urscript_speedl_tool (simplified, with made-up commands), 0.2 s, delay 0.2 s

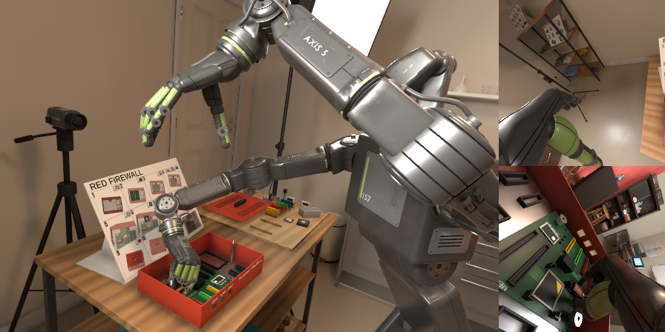R -129 538 707, -14 93 -35, 86 -6 -50, 14, tips 14 27 124, 15 67 126, 6 44 68, -10 42 60, -22 40 55. L -86 90 478, 0 100 0, 97 0 24, 96, tips 15 12 123, 21 -106 124, 4 -106 125, -13 -107 122, -28 -104 102. Base. Camera 568, 3 25 97, 99 -11 0

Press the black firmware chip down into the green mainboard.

right: speedl(in_tool([-0.008, 0.004, -0.028, 0.00, 0.00, 0.00]), a=5)
right: rq_move(226)
right: set_thumb([0.000, 0.000, 0.000])
right: set_index([0.000, 0.000, 0.000])
right: set_middle([0.000, 0.004, 0.006])
right: set_ring([0.000, 0.000, 0.007])
right: set_little([-0.001, -0.001, 0.006])
left: speedl(in_tool([0.000, 0.000, 0.000, 0.00, 0.00, 0.00]), a=5)
left: rq_move(0)
left: set_thumb([0.000, 0.000, 0.000])
left: set_index([0.000, 0.000, 0.000])
left: set_middle([0.000, 0.000, 0.000])
left: set_ring([0.000, 0.000, 0.000])
left: set_little([0.000, 0.000, 0.000])
set_base([0.000, 0.000, 0.00])
